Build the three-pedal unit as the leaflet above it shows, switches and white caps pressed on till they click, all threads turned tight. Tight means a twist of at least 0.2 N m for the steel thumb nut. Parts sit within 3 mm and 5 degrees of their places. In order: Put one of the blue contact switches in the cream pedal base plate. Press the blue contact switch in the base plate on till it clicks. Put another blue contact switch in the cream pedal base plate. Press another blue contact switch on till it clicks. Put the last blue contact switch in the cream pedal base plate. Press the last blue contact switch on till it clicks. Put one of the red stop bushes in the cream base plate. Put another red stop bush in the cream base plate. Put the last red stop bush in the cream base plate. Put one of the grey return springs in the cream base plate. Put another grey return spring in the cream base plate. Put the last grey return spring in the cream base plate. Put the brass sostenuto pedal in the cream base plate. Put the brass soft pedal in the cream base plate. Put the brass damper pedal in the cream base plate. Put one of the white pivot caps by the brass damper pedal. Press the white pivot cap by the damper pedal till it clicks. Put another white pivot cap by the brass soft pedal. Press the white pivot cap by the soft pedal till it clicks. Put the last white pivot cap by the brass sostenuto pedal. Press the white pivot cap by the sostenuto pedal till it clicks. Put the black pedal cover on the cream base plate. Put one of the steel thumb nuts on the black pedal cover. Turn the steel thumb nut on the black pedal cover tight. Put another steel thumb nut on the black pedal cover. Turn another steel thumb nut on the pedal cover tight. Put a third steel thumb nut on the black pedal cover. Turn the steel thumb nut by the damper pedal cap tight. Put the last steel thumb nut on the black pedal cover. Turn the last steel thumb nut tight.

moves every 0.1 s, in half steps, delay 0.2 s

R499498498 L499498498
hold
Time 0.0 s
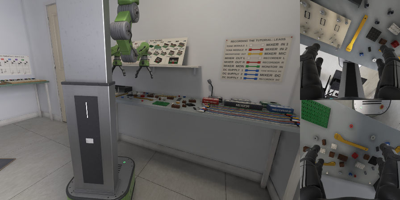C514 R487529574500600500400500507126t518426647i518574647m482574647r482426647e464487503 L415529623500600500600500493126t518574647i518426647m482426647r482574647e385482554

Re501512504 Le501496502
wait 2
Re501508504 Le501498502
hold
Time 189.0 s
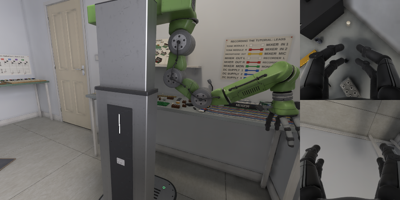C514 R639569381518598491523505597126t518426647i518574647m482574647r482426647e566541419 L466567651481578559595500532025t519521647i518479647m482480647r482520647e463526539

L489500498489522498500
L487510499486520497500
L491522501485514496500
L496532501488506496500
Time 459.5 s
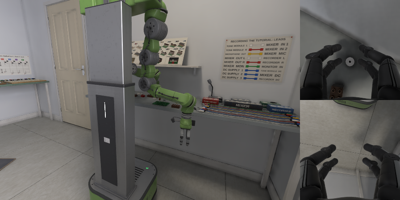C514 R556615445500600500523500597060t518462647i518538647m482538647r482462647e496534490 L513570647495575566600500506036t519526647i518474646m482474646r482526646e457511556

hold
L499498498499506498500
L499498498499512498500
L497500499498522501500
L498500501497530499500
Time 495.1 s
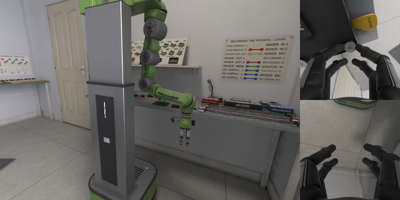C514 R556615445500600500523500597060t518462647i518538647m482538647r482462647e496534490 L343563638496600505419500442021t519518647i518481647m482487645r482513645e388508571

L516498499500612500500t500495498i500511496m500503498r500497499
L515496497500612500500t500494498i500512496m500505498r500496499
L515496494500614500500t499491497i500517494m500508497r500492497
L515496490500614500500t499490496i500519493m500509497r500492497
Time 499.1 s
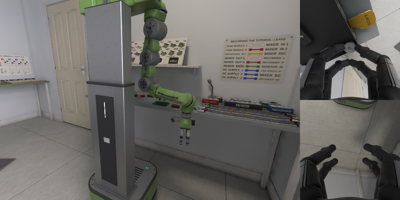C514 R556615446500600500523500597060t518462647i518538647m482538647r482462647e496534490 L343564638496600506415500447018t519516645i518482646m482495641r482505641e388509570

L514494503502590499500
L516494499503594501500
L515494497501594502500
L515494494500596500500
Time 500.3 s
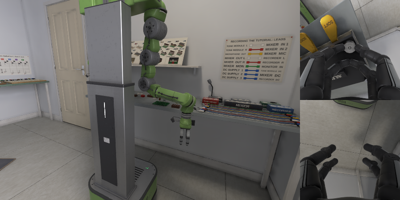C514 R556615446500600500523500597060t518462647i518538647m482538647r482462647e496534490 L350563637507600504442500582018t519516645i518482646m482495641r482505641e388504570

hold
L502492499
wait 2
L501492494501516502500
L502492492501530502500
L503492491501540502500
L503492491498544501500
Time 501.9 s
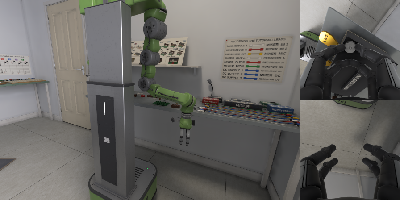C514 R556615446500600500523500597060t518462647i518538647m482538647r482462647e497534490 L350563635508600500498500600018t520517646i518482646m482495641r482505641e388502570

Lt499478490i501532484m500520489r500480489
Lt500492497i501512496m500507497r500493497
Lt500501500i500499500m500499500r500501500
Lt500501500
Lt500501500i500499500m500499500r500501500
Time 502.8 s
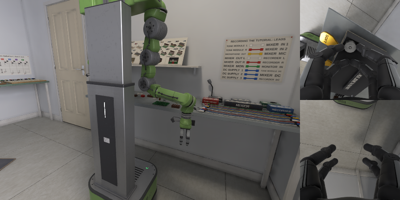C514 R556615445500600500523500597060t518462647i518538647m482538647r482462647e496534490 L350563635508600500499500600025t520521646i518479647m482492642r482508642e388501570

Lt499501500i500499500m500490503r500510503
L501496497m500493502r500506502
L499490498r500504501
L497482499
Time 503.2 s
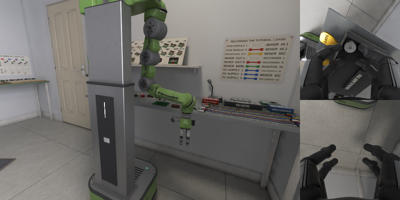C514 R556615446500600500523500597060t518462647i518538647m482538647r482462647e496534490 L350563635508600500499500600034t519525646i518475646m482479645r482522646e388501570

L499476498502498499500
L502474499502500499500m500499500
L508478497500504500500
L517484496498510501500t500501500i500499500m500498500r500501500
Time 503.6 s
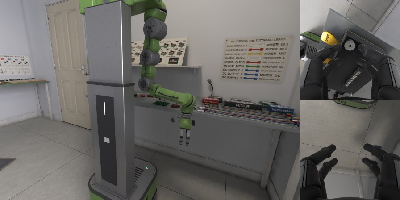C514 R556615446500600500523500597060t518462647i518538647m482538647r482462647e496534490 L350559635508600501498499600034t519525646i518475647m482476646r482525646e388500570

L534492489498520501500
L547494487499530503500
L556496486501536504500
L560498486502538503500
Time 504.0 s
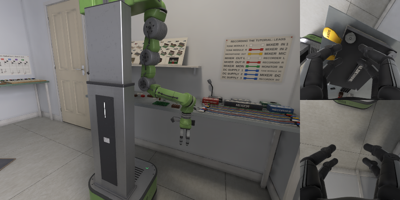C514 R556615446500600500523500597060t518462647i518538647m482538647r482462647e496534490 L355557634507600500509500600035t519526646i518474647m482474646r482525646e390500569

L562500484501538502500
L561500483499538503500
L564502483499538503500
L568502486502538503500
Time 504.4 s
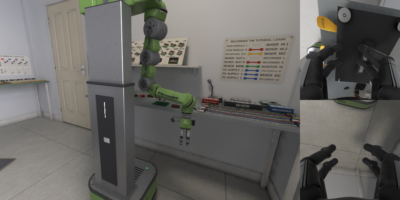C514 R556615445500600500523500597060t518462647i518538647m482538647r482462647e496534490 L367556631504600499537499593036t519526646i518474647m482474646r482525646e399503563

L576502487502538503500
L586502488503536505500
L597502490504534507500
L605502494506530505500
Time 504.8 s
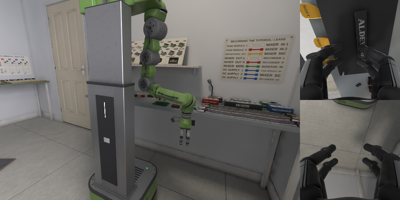C514 R556615445500600500523500597060t518462647i518538647m482538647r482462647e496534490 L383557628500600500561500579036t519526646i518474647m482474646r482525646e407505557

Re500502500 L608502499506522505500e536506468
L609502501507514507500
L608502499509510506500
L607502497509508506500
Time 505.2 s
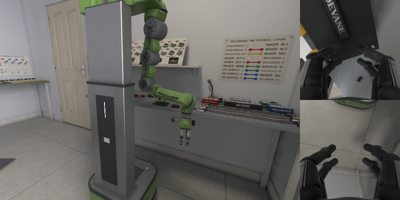C514 R556615445500600500523500597060t518462647i518538647m482538647r482462647e496534490 L405558627495600506576500565036t519526646i518474647m482474646r482525646e416508549

L608504492509508506500
L609504489511508505500
L606502486511508505500
L607502483509508506500
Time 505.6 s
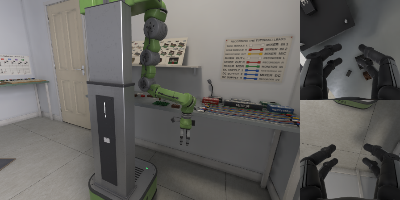C514 R556615445500600500523500597060t518462647i518538647m482538647r482462647e496534490 L429558626490599513580501560036t519526646i518474647m482474646r482525646e422510544

L606502479509510506500
L607502476509510503500
L605502472509508503500
L602502469511508505500
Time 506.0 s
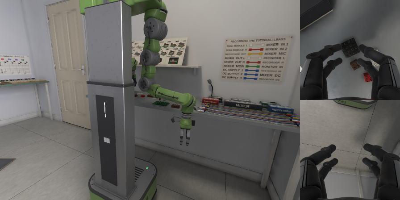C514 R556615445500600500523500597060t518462647i518538647m482538647r482462647e496534490 L452559622486597521584501555036t519526646i518474647m482474646r482525646e427512541

L601504463511508505500
L601502460509508503500
L599502457509508503500
L598502453509510503500
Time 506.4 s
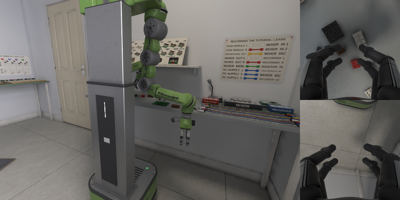C514 R556615445500600500523500597060t518462647i518538647m482538647r482462647e496534490 L474559615483594529587500550036t519526646i518474647m482474646r482525646e433513540

L596502449509510503500
L594502446509508503500
L593502444511508505500
L590504441511510505500
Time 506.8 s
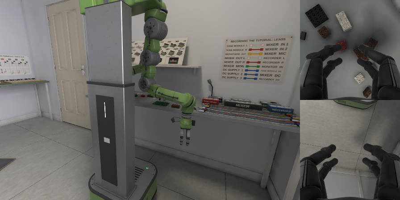C514 R556615445500600500523500597060t518462647i518538647m482538647r482462647e496534490 L495560605482591537590500544036t519526646i518474647m482474646r482525646e441513540

L588502438509510503500
L584502435509508503500
L579504432511508502500
L575506432510510500500
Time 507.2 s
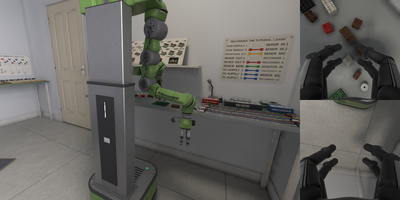C514 R557615445500600500523500597060t518462647i518538647m482538647r482462647e496534490 L515561592480587546592500539036t519526646i518474647m482474646r482525646e453511538

L568508437508508502500
L557512445507506503500
L534524465504504499500
L513530487
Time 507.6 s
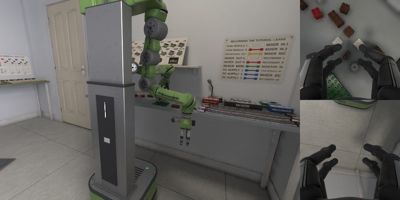C514 R557615445500600500523500597060t518462647i518538647m482538647r482462647e496534490 L531562578481582553594500534036t519526646i518474647m482474646r482525646e465508533

L499528498499502498500
L497518499
L497510499
hold
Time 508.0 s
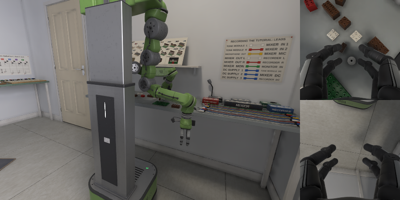C514 R556615445500600500523500597060t518462647i518538647m482538647r482462647e496534490 L534568575481582555595500532036t519526646i518474647m482474646r482525646e470508531

hold
hold
hold
hold
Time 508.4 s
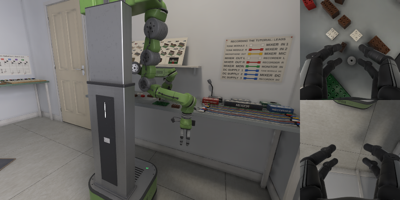C514 R557615445500600500523500597060t518462647i518538647m482538647r482462647e496534490 L534569575482582555595500532036t519526646i518474647m482474646r482526646e469509531

L496500501
L494502502
hold
hold
hold
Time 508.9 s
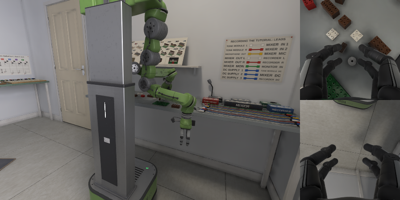C514 R556615445500600500523500597060t518462647i518538647m482538647r482462647e496534490 L534570575482582555595500532036t519526646i518474647m482474646r482525646e469509531

L502498499500504500500
L504500499500508500500
L507512500500510500500
L506524501500510500500
L503530501
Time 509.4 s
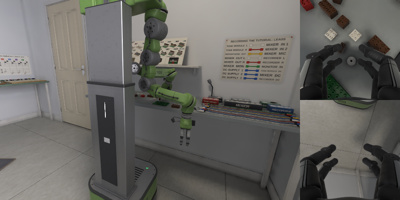C514 R557615445500600500523500597060t518462647i518538647m482538647r482462647e496534490 L535570575484582555596500528036t519526646i518474647m482474646r482526646e469509531

L500534500
L499526498
L497516499
L497508499
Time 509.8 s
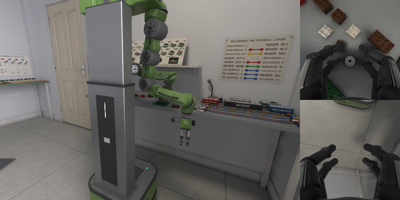C514 R557615445500600500523500597060t518462647i518538647m482538647r482462647e496534490 L536577575485582556597500525036t519526646i518474647m482474646r482526646e470510531

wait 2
Lt500498500i500503500m500502500r500498500
Lt500496500i500505500m500504500r500496500
Lt500496500i500505500
Lt500496500i500505500m500504500r500496500
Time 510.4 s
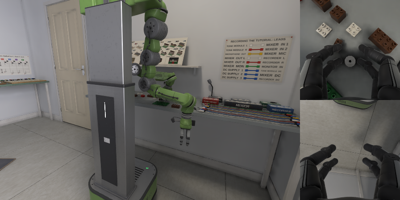C514 R556615445500600500523500597060t518462647i518538647m482538647r482462647e496534490 L536578575486582556597500525035t519526646i518474647m482474646r482525646e470511531

Lt500496500i500505500m500504500r500496500
Lt500496500m500504500r500496500
Li500502500m500504500r500496500
Lt500498499i500505498m500503499r500496499
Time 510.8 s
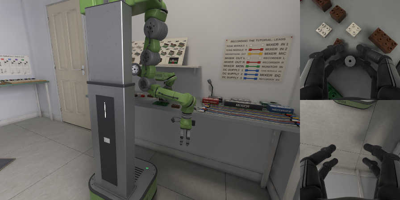C514 R556615445500600500523500597060t518462647i518538647m482538647r482462647e496534490 L536578575486582556597500525024t519520646i518481647m482478646r482521646e470511531

L497498499t500493497i500513495m500512496r500488496
L497490499t500487495i500520491m500520492r500480492
L498478501t500486494i500520491m500523490r500477490
L499464498t500506503i500489504m500501501r500500501
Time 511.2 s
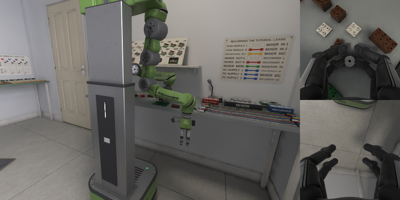C514 R557615445500600500523500597060t518462647i518538647m482538647r482462647e496534490 L536578575485582556597500525008t519514644i518490644m482481646r482518646e470511531

L499456498
L499460498
L497472499500500500500m500503500r500498500
L498484501
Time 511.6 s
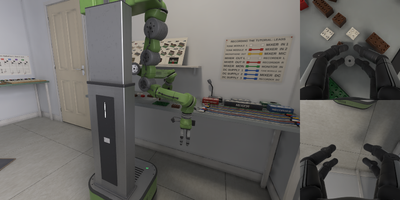C514 R556615445500600500523500597060t518462647i518538647m482538647r482462647e496534490 L536571575486582556597500525013t519516646i518486645m482480647r482519647e469510531

hold
Lm500504499r500497499
Lr500496499
L497498499
L489496502
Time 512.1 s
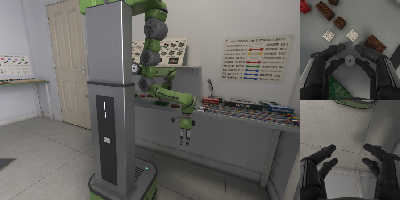C514 R557615445500600500523500597060t518462647i518538647m482538647r482462647e496534490 L536568575486582556597500525018t519517647i518483646m482481647r482519647e468509531

L478496507500498500500m500505498r500495499
L462494519500494500500
L443490529500492500500
L425488536500490500500m500505498r500494498
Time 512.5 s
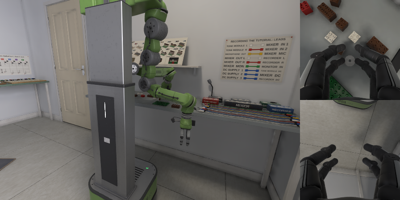C514 R557615445500600500523500597060t518462647i518538647m482538647r482462647e496534490 L533568577485582555597500526018t519517647i518483646m482481647r482519647e467510531

L413488542500488500500
L408486546501486502500
L406486547501486502500m500506498r500494498
L406486547501486502500
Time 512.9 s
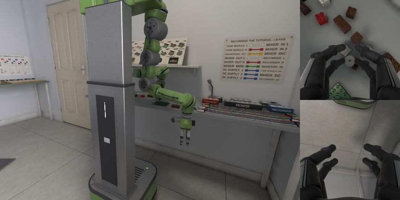C514 R556615445500600500523500597060t518462647i518538647m482538647r482462647e496534490 L517565585482582554594499533018t519517647i518483646m482481647r482519647e455514533

Re500502500 L406486547501486502500r500493498e445500501
L404486548501486502500
L404486548501486502500m500507498
L406484547501486502500
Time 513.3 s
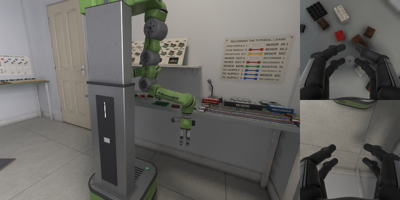C514 R556615445500600500523500597060t518462647i518538647m482538647r482462647e496534490 L497563596477582552591499542018t519517647i518483646m482481647r482519647e442515533

L406486547501488502500
L406488547501488502500r500493497
L406486547501486502500m500508498r500492497
L406486547501486502500
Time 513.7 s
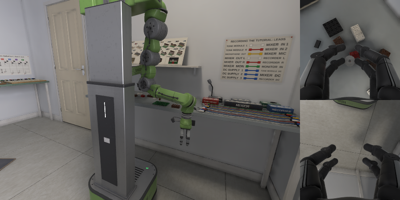C514 R556615445500600500523500597060t518462647i518538647m482538647r482462647e496534490 L477560606472582549587499550018t519517647i518483646m482481647r482519647e432516533

L406486547501486502500
L407486549501486502500
L404486548501486502500m500509497
L406486547501488502500
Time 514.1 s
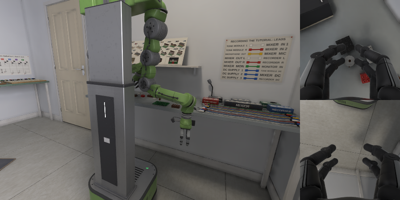C514 R556615445500600500523500597060t518462647i518538647m482538647r482462647e496534490 L457557616467582546581500559018t519517647i518483646m482481647r482518647e426516532

L406486547501488502500
L407486549501486502500
L407486549501486502500m500510497r500492498
L409486547501488502500
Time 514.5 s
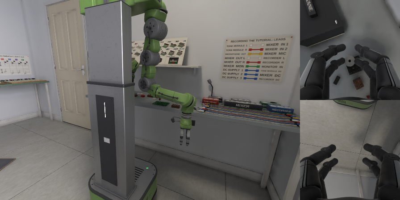C514 R556615445500600500523500597060t518462647i518538647m482538647r482462647e496534490 L437554627463582543575500566018t519517647i518483646m482481647r482518647e424516533

L411486546501488502500
L417492542500488500500r500491497
L430498536500490500500
L454510521501494502500m500510496r500490497
